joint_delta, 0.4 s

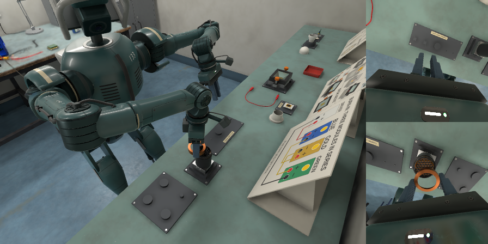R joints 105 10 -102 89 -75 81 43, 437 22 124, -1 0 -100, 55 -84 0, 59. L joints 92 76 -78 141 -98 93 72, 353 272 159, 34 5 -94, 14 -99 0, 18. Torso joints 325. Base. Camera 728 -381 671, -49 57 -66, 77 63 -3

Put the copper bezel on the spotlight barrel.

R487466499433496503470494 B500500500
